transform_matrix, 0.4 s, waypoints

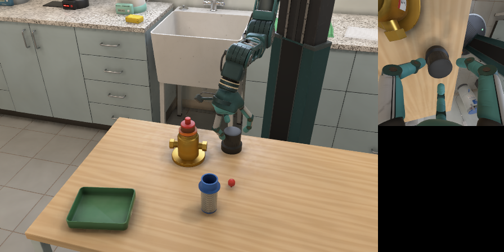R 466 229 944, -23 -3 -97, -96 -13 23, 72, tips 0 -45 152, 38 22 152, -38 22 152. Base. Camera 1135 948 1603, -48 -68 -55, -81 58 -1
matrix: 0.132 -0.964 -0.233 0.466 -0.991 -0.129 -0.026 0.229 -0.005 0.234 -0.972 0.944; gripper: 0.072; thumb: 0.000 -0.045 0.152; index: 0.038 0.022 0.152; middle: -0.038 0.022 0.152
base: 0.000 0.000 0.000

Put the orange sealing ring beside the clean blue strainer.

matrix: 0.114 -0.970 -0.214 0.477 -0.993 -0.111 -0.027 0.226 0.002 0.215 -0.977 1.030; index: 0.039 0.022 0.152; middle: -0.039 0.022 0.152
